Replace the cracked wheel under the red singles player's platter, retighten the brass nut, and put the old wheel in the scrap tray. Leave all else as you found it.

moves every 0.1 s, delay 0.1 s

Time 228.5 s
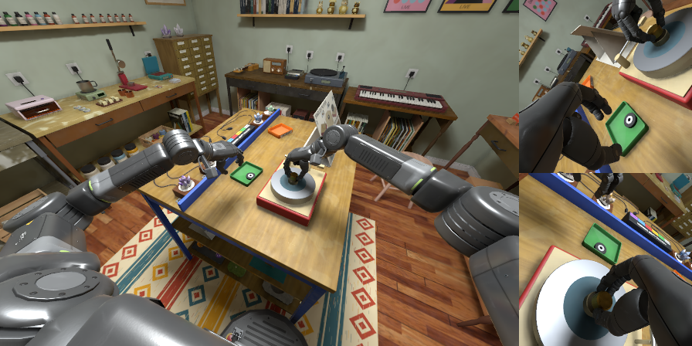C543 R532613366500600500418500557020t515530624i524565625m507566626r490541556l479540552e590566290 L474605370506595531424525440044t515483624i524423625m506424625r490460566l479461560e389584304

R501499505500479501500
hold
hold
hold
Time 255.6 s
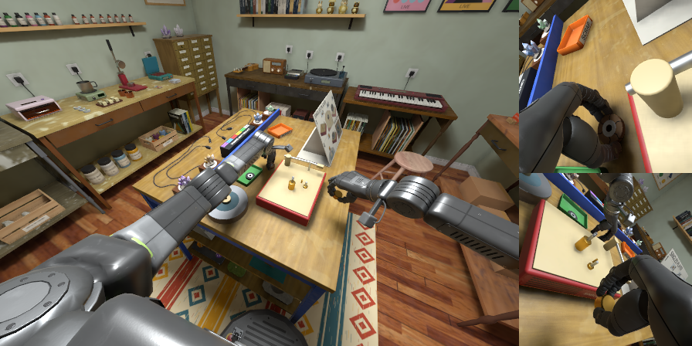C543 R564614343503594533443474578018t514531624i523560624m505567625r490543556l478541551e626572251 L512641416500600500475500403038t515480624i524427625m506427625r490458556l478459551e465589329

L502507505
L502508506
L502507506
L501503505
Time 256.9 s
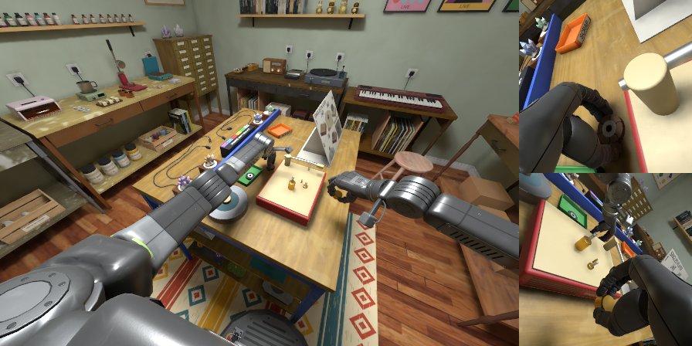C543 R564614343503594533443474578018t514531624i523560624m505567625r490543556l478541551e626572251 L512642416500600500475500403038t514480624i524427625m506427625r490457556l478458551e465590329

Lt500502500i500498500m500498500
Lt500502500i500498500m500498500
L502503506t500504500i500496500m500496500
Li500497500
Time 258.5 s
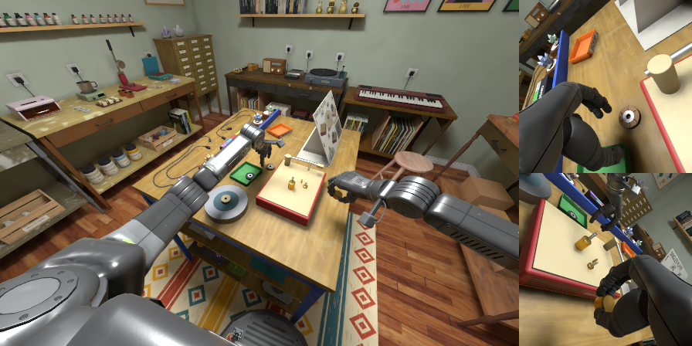C543 R564614343503594533443474578018t513531623i523559624m506568625r490543556l478541551e626572251 L503628408501600504464505407051t515486624i524421625m506420625r490460564l479460557e446597327

L468515476496512502500l500500501
L480521486496508501500r500500501
L490522495497504501500
L499516501
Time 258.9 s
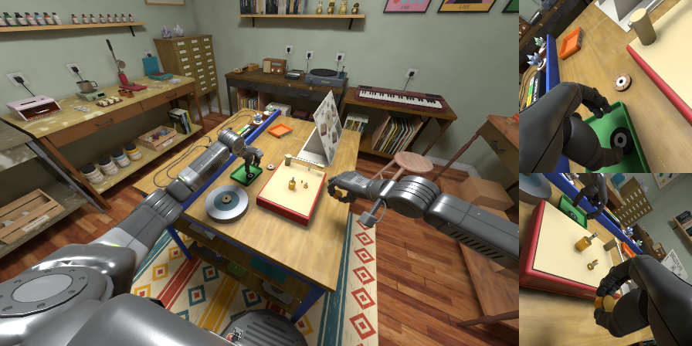C543 R564614343503594533443474578018t513531623i523559624m506568625r490543556l478541551e626572251 L490632398500600501449501414051t515486624i524421625m506420625r490460566l479461559e430602322

Rt502511498 L501509502
hold
hold
hold
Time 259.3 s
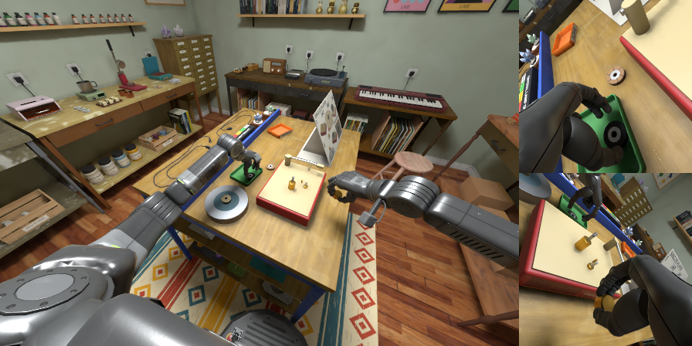C543 R564614343503594533443474578018t515531624i523560624m506567625r490543556l478541551e626572251 L489635397499600500448499414051t515486624i524421625m506420625r490460566l479461559e429603321

L500502503
L499504503
L498505503
L497507503
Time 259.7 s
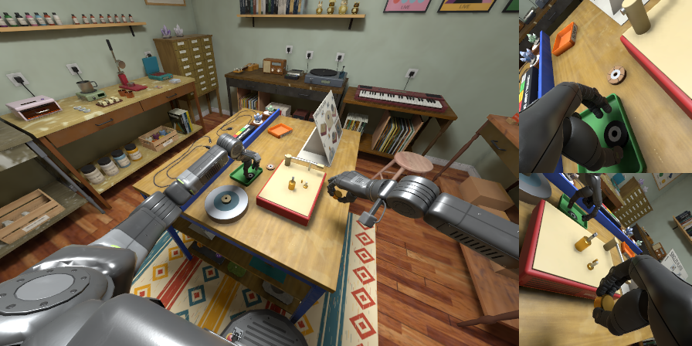C543 R564614343503594533443474578018t515531624i523560624m506567625r490543556l478541551e626572251 L489636398499600500448500414051t515486624i524421625m506420625r490460566l479461559e429603321

L497507504
L498507503
L499507503
L500507502
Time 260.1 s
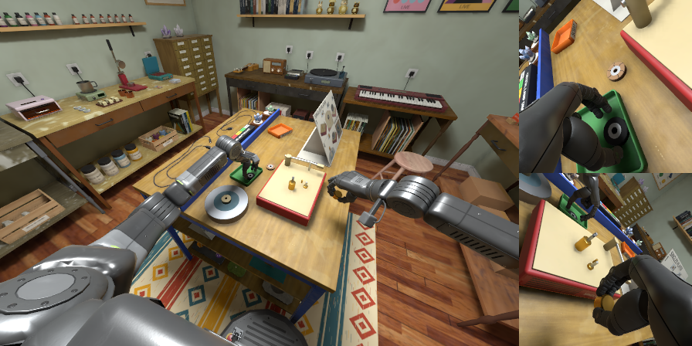C543 R564614343503594533443474578018t515531624i523560624m506567625r490543556l478541551e626572251 L488638398499600500449499414051t515486624i524421625m506420625r490460566l479461559e429603320

L501507502
L501508502
L501508502
L501508502
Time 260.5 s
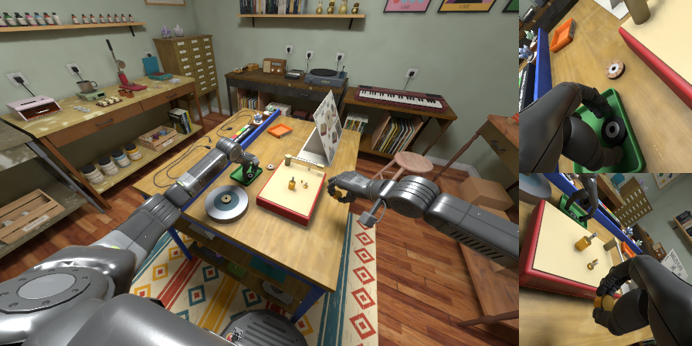C543 R564614343503594533443474578018t515531624i523560624m506567625r490543556l478541551e626572251 L488640398499600500449500414051t515486624i524421625m506420625r490460566l479461559e429604320

L501507502
L500508503
L500507503
L501502502i499499500m501500500
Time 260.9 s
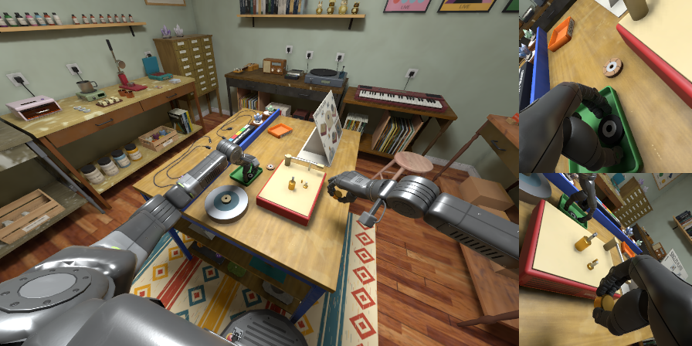C543 R564614343503594533443474578018t515531624i523560624m506567625r490543556l478541551e626572251 L488641398500600500448500414050t515486624i524421625m506421625r490460566l479461559e429605320

Lm501499500
L500502502i499499500
R501501502 Li500499500
L500502502
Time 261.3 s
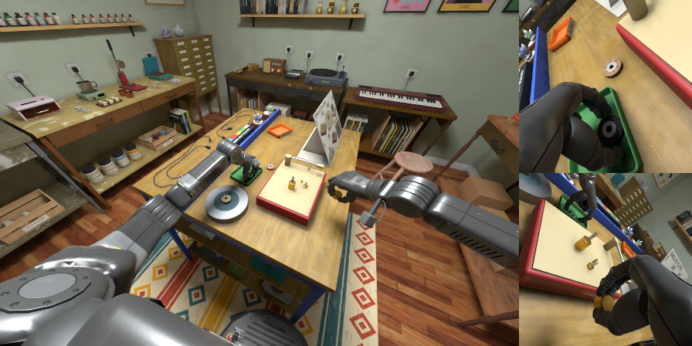C543 R564614343503594533443474578018t515531624i523560624m506567625r490543556l478541551e626572251 L488641398499600500448500414051t515486624i523421625m507420625r490460566l479461559e429605320

hold
Lt500496500i500504500m500504500
Rt499511496i500499500 Lt500490500i500509500m500509500
L500502503t500488500i500512500m500512500
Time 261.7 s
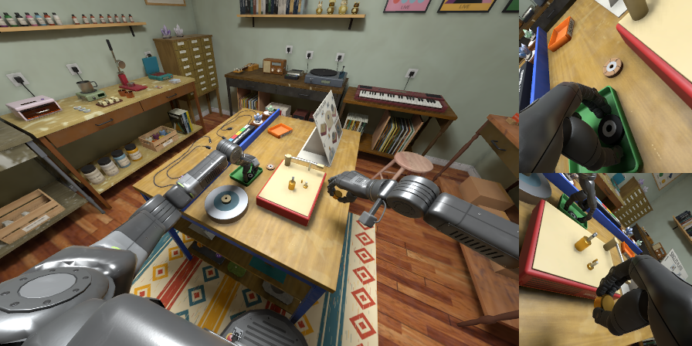C543 R564614343503594533443474578018t515531624i523560624m506567625r490543556l478541551e626572251 L488641398499600500449500414047t515484624i523422625m507422625r490460566l479461559e429605320

Lt500489500i500511500m500510500
Lt500497499i500499499m499500499
Lt501491498i499499499m499500498r500500497l500500498
Lt501486497i499502499m499503498
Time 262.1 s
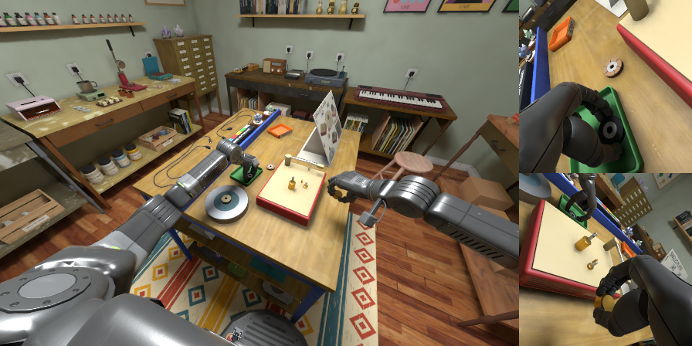C543 R564614343503594533443474578018t515531624i524560624m506567625r490543556l478541551e626572251 L488641398499600500449499414039t515481625i524427625m506427625r490460566l479461559e429604320

Lt501489498r500500497l501500497
Lt500488498i500508499m500508499r500500497
Ll501499498
Lm500508498r500500497l500499498
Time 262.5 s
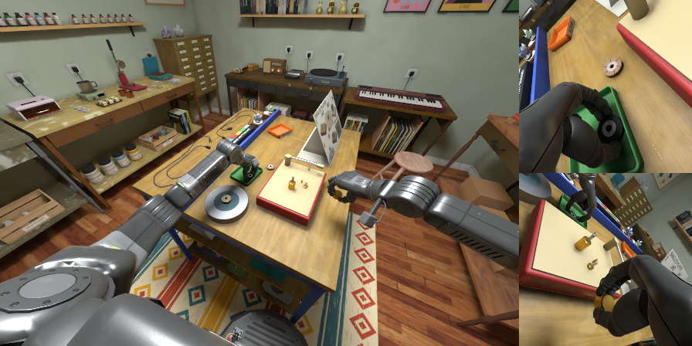C543 R564614343503594533443474578018t515531624i524560624m506567625r490543556l478541551e626572251 L487641398499600500449500414038t515479624i524427625m506426625r490460561l479460556e429605320

Ll500500498
Li499506499m500507498r500499497l500500498
hold
L501496502t501487497r500499498l500499498
L501487502
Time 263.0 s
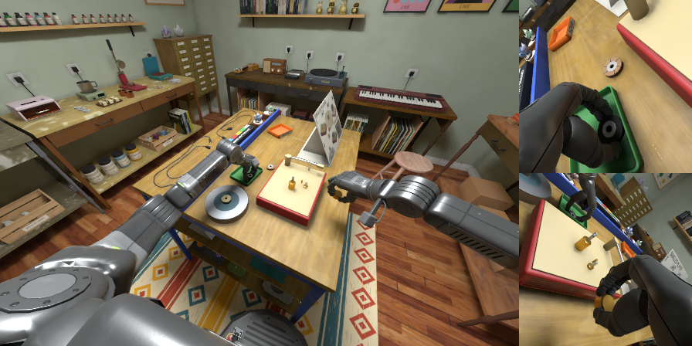C543 R564614343503594533443474578018t515531624i524560624m506567625r490543556l478541551e626572251 L487641398499600500449499414038t515480624i524427625m506427625r490459558l479460553e429605320

L501478502
L501474502r499499499l500499499
L502472502500501499500
L503471501
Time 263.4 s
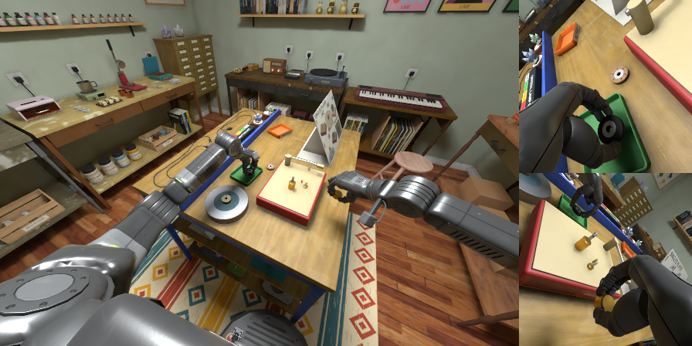C543 R564614343503594533443474578018t515531624i524560624m506567625r490543556l478541551e626572251 L488632398499600500449500414037t515479624i524427625m506427625r490458556l478458551e429602321

L504473500501501499500
L505472499
L507473498502501499500
L510473497503502499500
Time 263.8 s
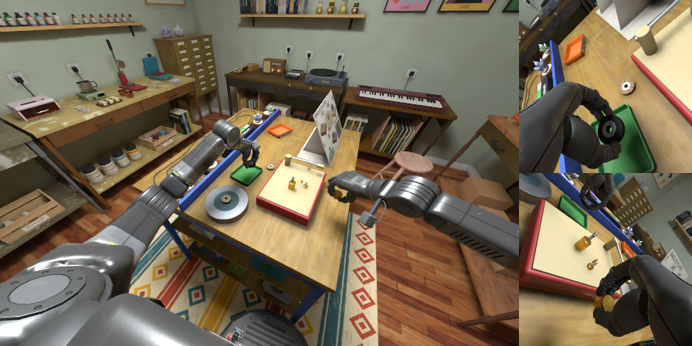C543 R564614343503594533443474578018t515531624i524560624m506568625r490543556l478541551e626572251 L489620397501600501447502415037t515479624i524427625m506427625r490458556l478458551e428599323

L519474492506503498500
Rt501511497m499490496 L530473486509505496500
L541481479511507495500
L549491474512508494500
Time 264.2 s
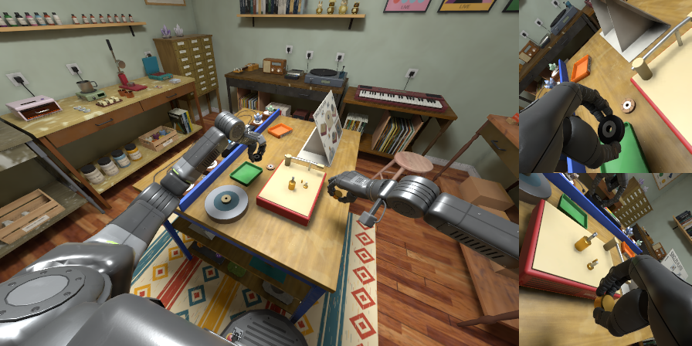C543 R564614343503594533443474578018t515531624i524560624m506567625r490543556l478541551e626572251 L498609392505599511443512418037t515479624i524427625m506427625r490458556l478458551e429598324

L553500473509509496500
L554502473504509498500
L554501475498509501500
Rt499511497m500491497 L555501475493509504500
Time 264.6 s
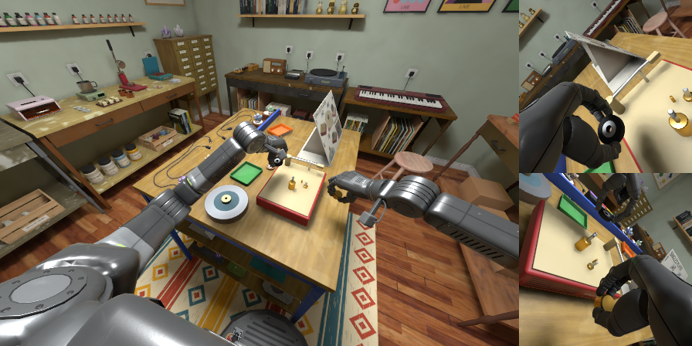C543 R564614343503594533443474578018t516531624i524560624m505567625r490543556l478541551e626572251 L519607381511597520435523427037t515479624i524427625m506427625r490458556l478458551e436602323

L555503476490509507500
L551506478488509508500
L540513484489507507500
L526521490492504504500
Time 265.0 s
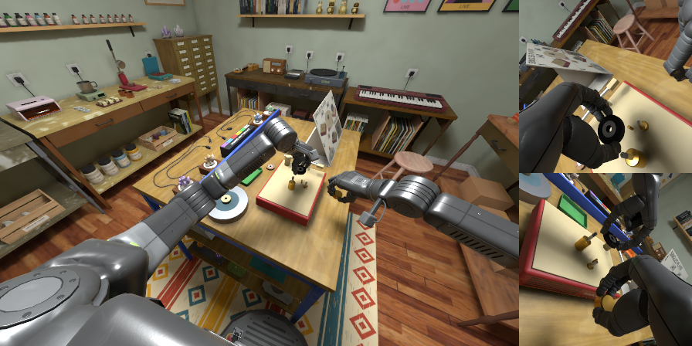C543 R564614343503594533443474578018t515531624i524560624m505567625r490543556l478541551e626572251 L539609370504600505425506434037t515479624i524427625m506427625r490458556l478458551e454599326

L513526496496502502500
L506524499
L502517502
Rt498510497i499498499
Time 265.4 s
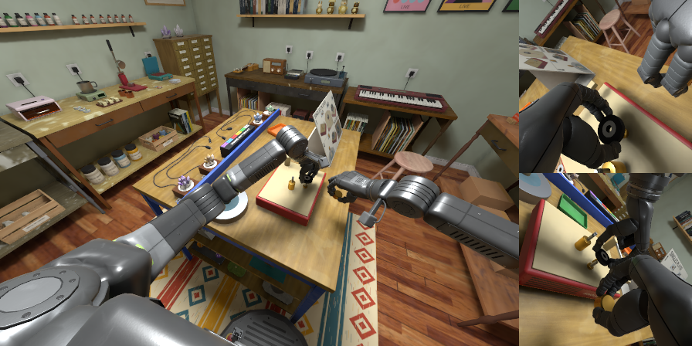C543 R564614343503594533443474578018t515531624i524560624m505567625r490543556l478541551e626572251 L544617368501600500423501436037t515479624i524427625m506427625r490458556l478458551e460599325

hold
hold
L500502502
L500504503
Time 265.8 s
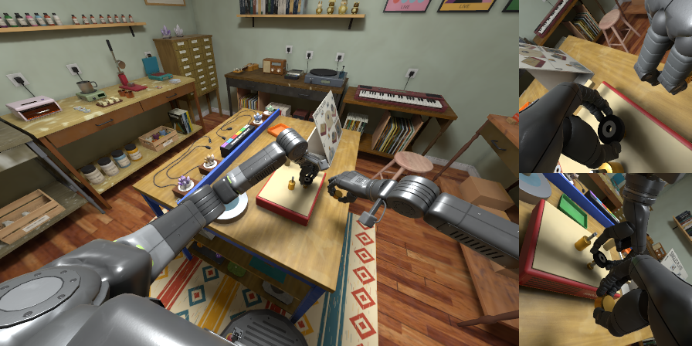C543 R564614343503594533443474578018t514531624i523560624m505567625r490543556l478541551e626572251 L544618368501600500423501436037t515479624i524427625m506427625r490458556l478458551e460600325

L501506503
L501507503
L501507503
L501507503
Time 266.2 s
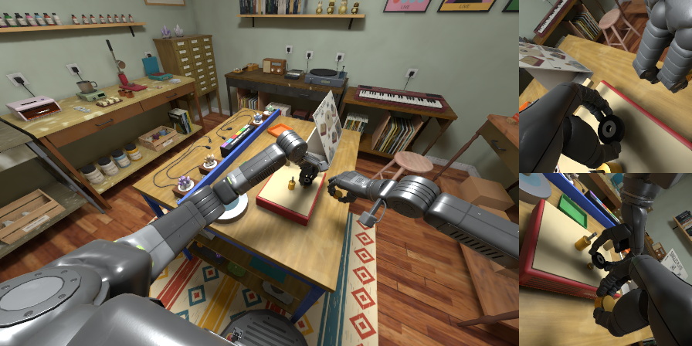C543 R564614343503594533443474578018t514531624i523560624m505567625r490543556l478541551e626572251 L544620368501600500423501436037t515479624i524427625m506427625r490458556l478458551e460601324

L501507502
L500507502
L500507502
L500507502
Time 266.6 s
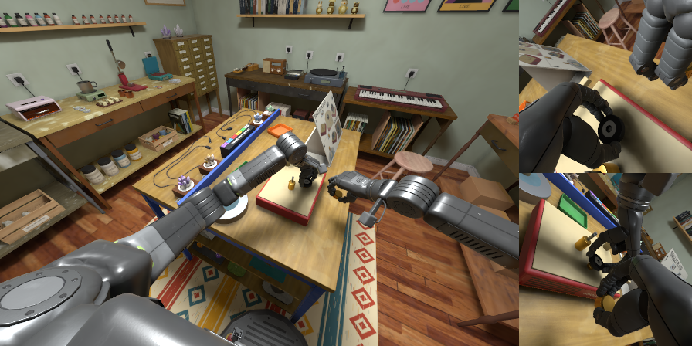C543 R564614343503594533443474578018t514531624i523560624m505567625r490543556l478541551e626572251 L544622368501600500423501436037t515479624i524427625m506427625r490458556l478458551e460601324

L500507502
L500507502
L500507502
L500507502
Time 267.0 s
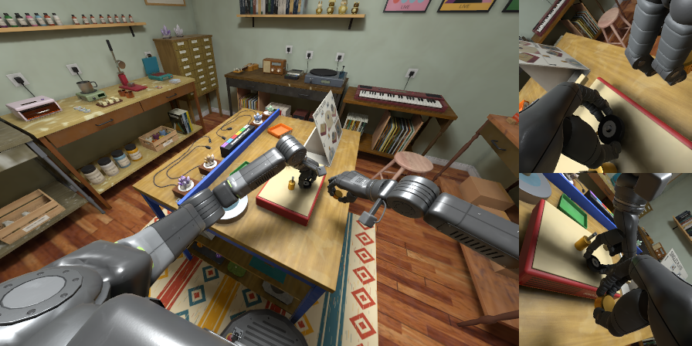C543 R564614343503594533443474578018t514531624i523560624m505567625r490543556l478541551e626572251 L544624368501600500423501436037t515479624i524427625m506427625r490458556l478458551e460602323

L500506503
hold
hold
hold
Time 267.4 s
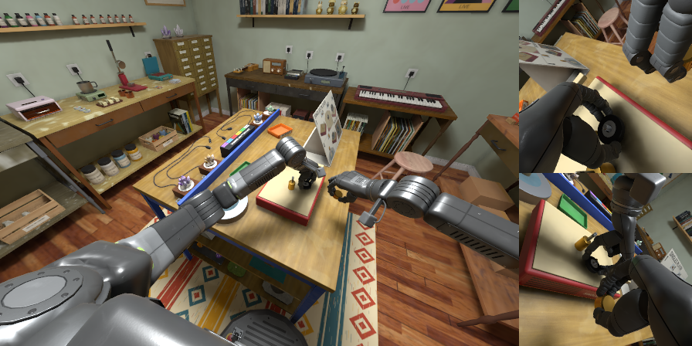C543 R564614343503594533443474578018t514531624i523560624m505567625r490543556l478541551e626572251 L544625368501600500423501436038t515480624i524427625m506427625r490458556l478458551e460603323

Lt500492499i499504499m500504499r500499500
L500504502t500498500i500501500m500501500r500499500
Lt500501500i500499500m500499500r500501500
Lt500501500i500498500m500498500r500501500
Lt500502500i500498500m500498500
Lt500502500i500497500m500497500
Lt500503500i500497500m500497500
Lr500501502l500501501
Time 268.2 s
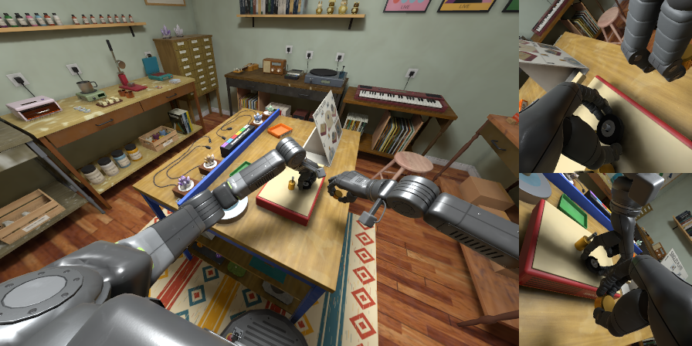C543 R564614343503594533443474578018t514531624i523560624m505567625r490543556l478541551e626572251 L544626368501600500423501436043t515482624i524424625m506424625r490458556l478458551e460603323

Lr500501506l501502505
Ll500502504
L501499502l501501506
L501491502r500500502
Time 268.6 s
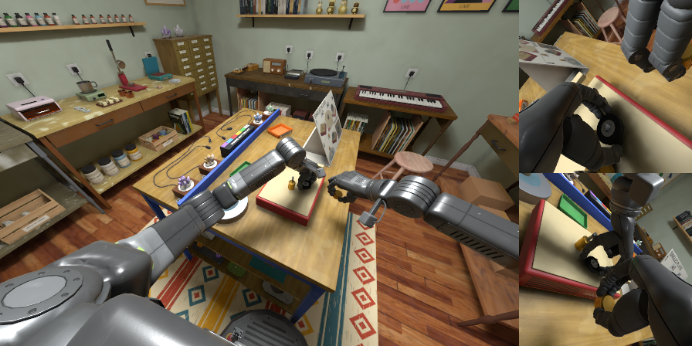C543 R564614343503594533443474578018t514531624i523560624m505567625r490543556l478541551e626572251 L544626368501600500423501436047t515484624i524422625m506422625r490460561l478460555e460603323

L500481502r500500502l501501503
L497473502r500500502e492490508
L492470501501500500500r500500502l500500501
L485470500503501499500r500500502
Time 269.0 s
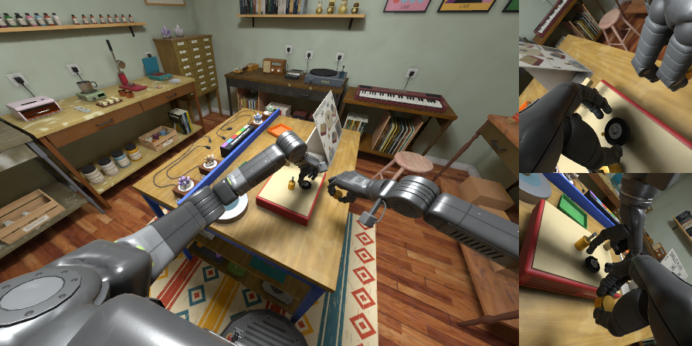C543 R564614343503594533443474578018t514531624i523560624m505567625r490543556l478541551e626572251 L544619368501600500423501436048t515485624i524422625m506422625r490460564l479461559e460600324

L476473498505501497500
L463480496507501496500
L452487494509501496500
L444495492510502496500
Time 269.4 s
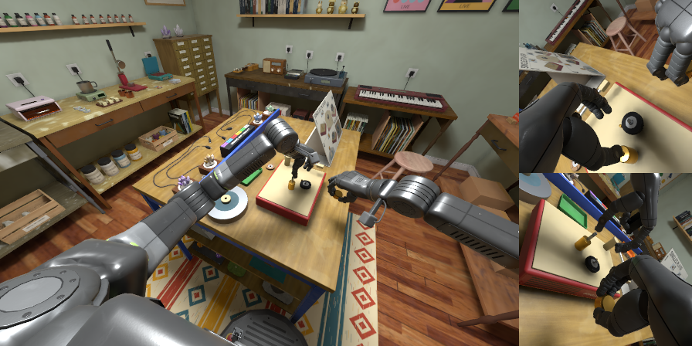C543 R564614343503594533443474578018t514531624i523560624m505567625r490543556l478541551e626572251 L535607367505600507423508437048t515485624i524422625m506422625r490460566l479461560e451599326

L441499492510503496500
L441502492507503496500
L443502493503502498500
L443502493499502500500
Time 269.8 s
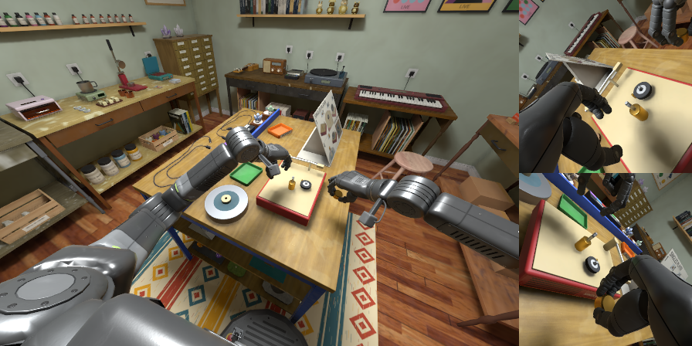C543 R564614343503594533443474578018t514531624i523560624m505567625r490543556l478541551e626572251 L512605364511597521422521441048t515485624i524422625m506422625r490460566l479461560e426604319

Rt498510497m500490496 L443502494496502503500
L444503495493502505500
L445505495490502506500
L448511496489502506500
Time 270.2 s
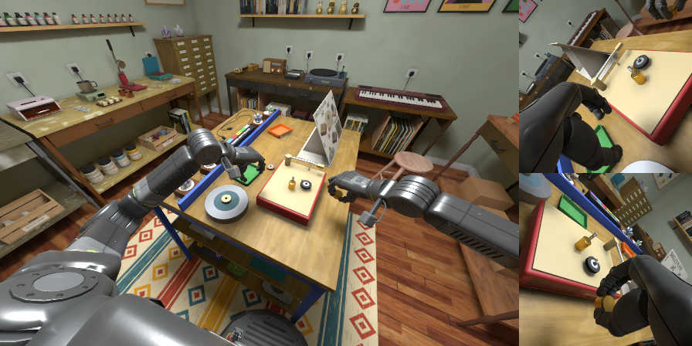C543 R564614343503594533443474578018t514531624i523560623m505567625r490543556l478541551e626572251 L489606360509598517420517443048t515485624i524422625m506422625r490460566l479461560e405599311

L454519497489501505500
L466527498491501504500
L477532500494501503500
L487535501497500502500
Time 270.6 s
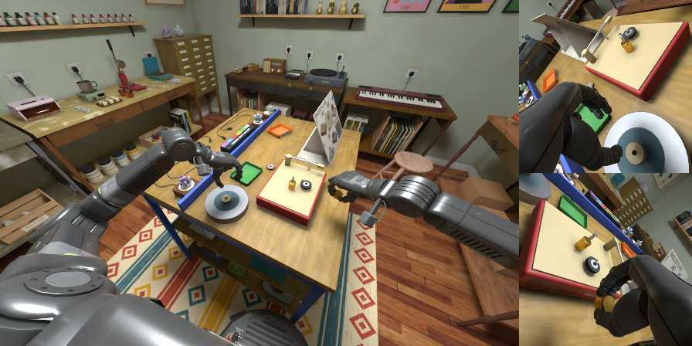C543 R564614344503594533443474578018t513531624i523560623m505567625r490543556l478541551e627572251 L470612358502600503418504443048t515485624i524422625m506422625r490460566l479461560e393593303

L493535501498500502500
L497531501
L499523502
L500513502
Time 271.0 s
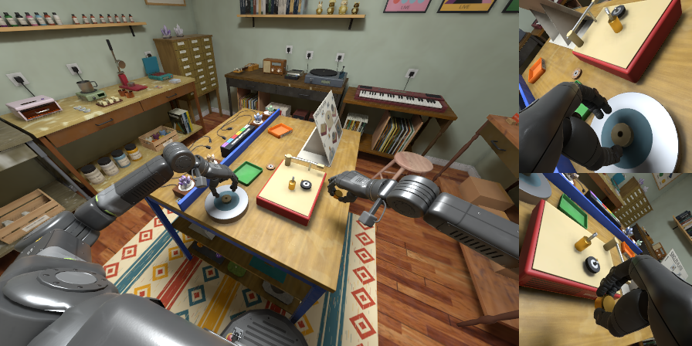C543 R564614344503594533443475578018t513531624i523560623m505567625r490543556l478541551e626572251 L466625357500600500417500444048t515485624i524422625m506422625r490460566l479461560e390594299

L501505502
hold
hold
hold
L501507502
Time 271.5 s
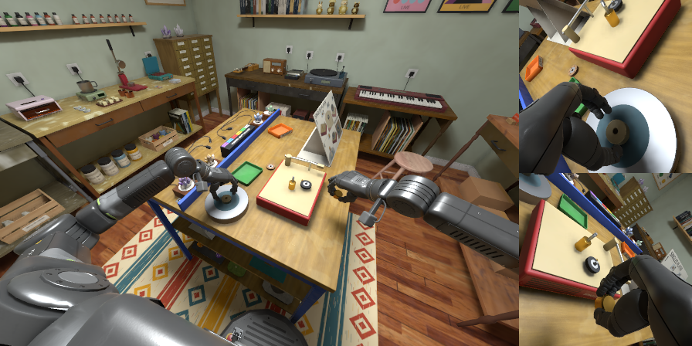C543 R564614344503594533443474578018t513531624i523560623m505567625r490543556l478541551e626572251 L466628357500600500417500444048t515485624i524422625m506422625r490460566l479461560e390595298

L500513502
L500517502
L500515502
Rt500510497 L501511502
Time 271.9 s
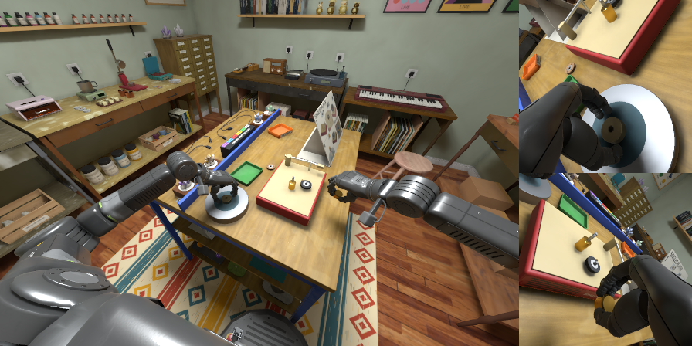C543 R564614344503594533443474578018t513531624i523560623m505567625r490543556l478541551e626572251 L466632357500600500417500444048t515485624i524422625m506422625r490460566l479461560e390596297

hold
hold
Lt500497500i500503500m500503500
Lt500492500i500508500m500508500
Lt500488500i500512500m500512500
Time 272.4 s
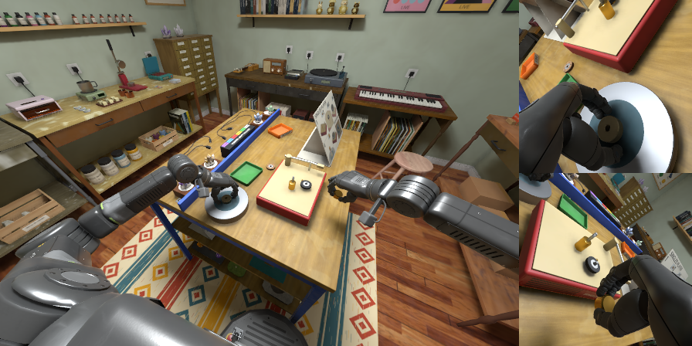C543 R564614344503594533443474578018t514530624i523559623m505567625r490543556l478541551e626572251 L466634357500600500417500444046t515484624i524423625m506423625r490460566l479461560e390597297

Lt500489500i500512500m500512500
Lt500496500i500501500m500501500
Lt501491498i499503499m500503498r500500499l500500499
Lt501481494i498507497m500507496r500500497l500500497
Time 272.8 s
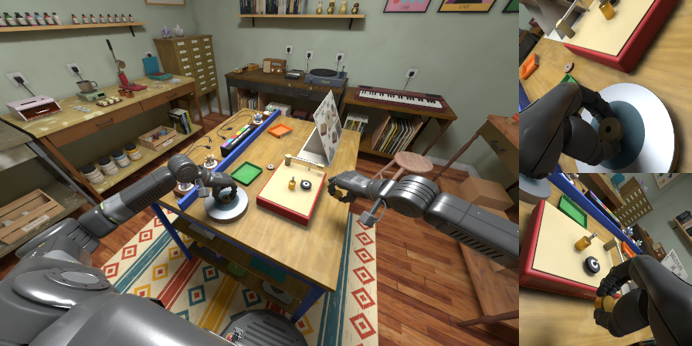C543 R564614344503594533443474578018t514530624i523559623m505567625r490543556l478541551e626572251 L466634357500600500417500444032t515478625i524431626m506431626r490460566l479461560e390597297

Lt502475492i498512496m499512495l501500497
Lr500500497
Lt502475493i499513497m499514496r500500497l501499498
Ll501500498
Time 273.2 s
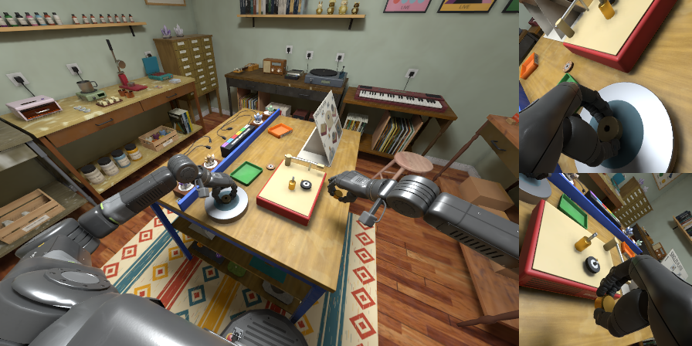C543 R564614344503594533443474578018t514530624i523559623m505567625r490543556l478541551e626572251 L466634357500600500417500444030t515476624i524431625m506430625r490460562l479461556e390597297

Lt502475492r500500497l500500498
hold
Lm500513495r500499497l500500498
Rt501511497 L501496502
L501488502
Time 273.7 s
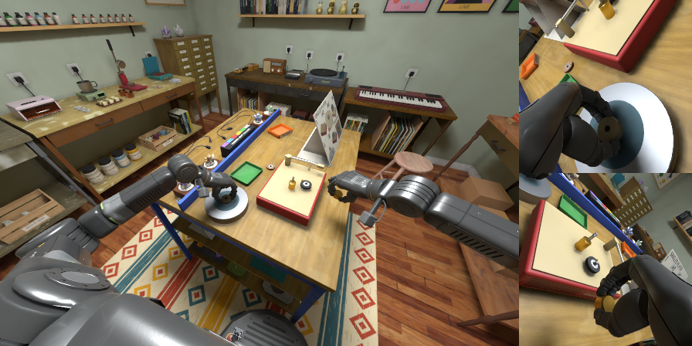C543 R564614344503594533443474578018t514530624i523559623m505567625r490543556l478541551e626572251 L466634357500600500417500444030t515476624i524432625m506431625r490460559l479460554e390597297

L501476503r500499498l500499499
L502467503
L503462502
L505462502r499499499l500499499
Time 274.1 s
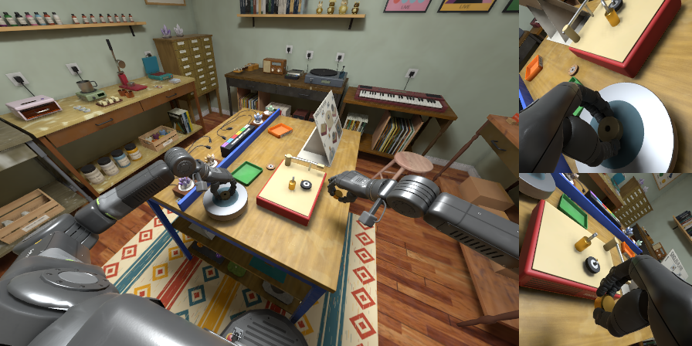C543 R564614343503594533442475578018t514530624i523559623m505567625r490543556l478541551e627572251 L466626357500600500417500444030t515476624i524432625m506431626r490458556l478460552e390594298

L506462503
L508465503
L512464504
L517464504
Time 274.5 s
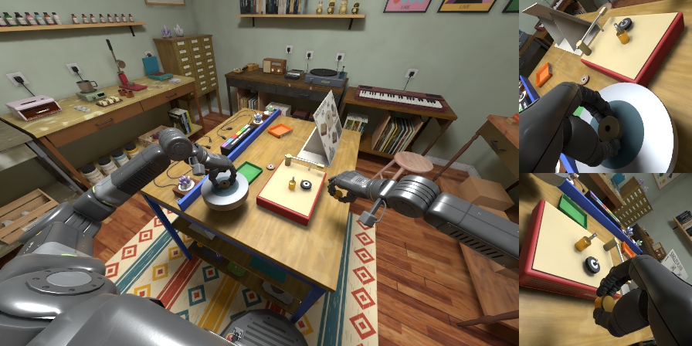C543 R564614343503594533443475578018t514530624i523559623m505567625r490543556l478541551e627572251 L468611357500600500417500444030t515476624i524432625m506431626r490458556l478459551e392591304

L527467506
L540473508
L552482510
L558490511
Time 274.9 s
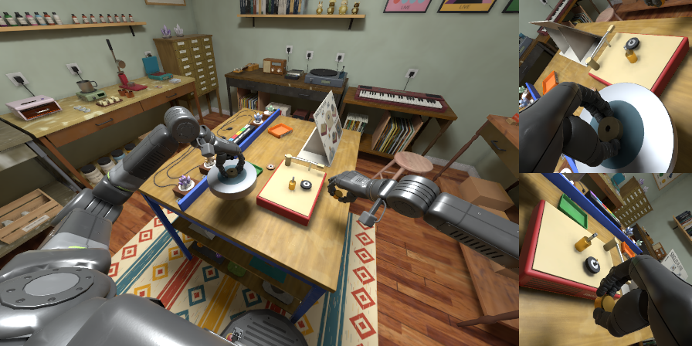C543 R564614343503594533442475578018t514530624i523559623m505567625r490543556l478541551e627572251 L477599359500600500417500444030t515476624i524432625m506431625r490458556l478459551e402590314

L560497511
L560499510
L558499510
L559499510
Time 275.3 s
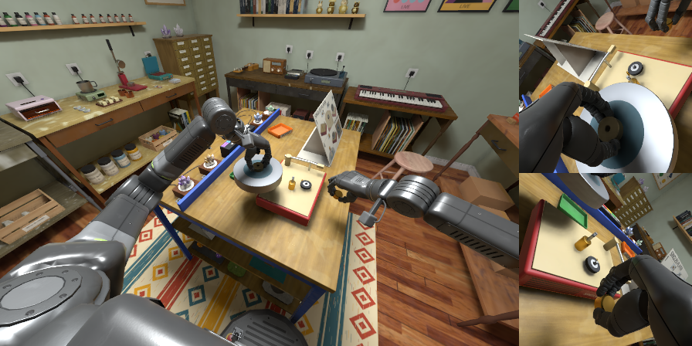C543 R564614343503594533443475578018t514530624i523559623m505567625r490543556l478541551e626572251 L500597362499600499417499444030t515476624i524432625m506431626r490458556l478459551e422591325

L557502510
L552507509500501499500
L541514508
L527521506
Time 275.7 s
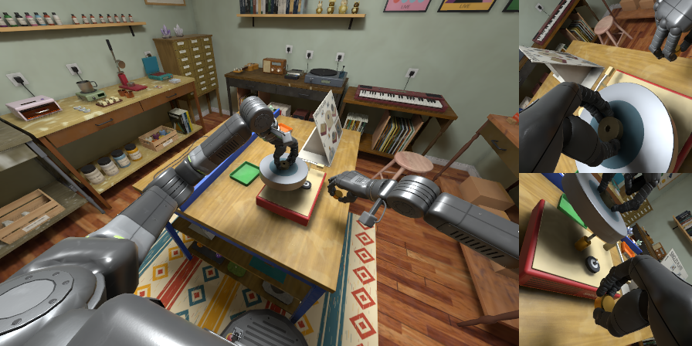C543 R564614343503594533443474578018t514530624i523559623m505567625r490543556l478541551e626572251 L522598365499600499417499444030t515476624i524432625m506431626r490458556l478459551e441590331

L514524505
L506524503
L502517503
hold
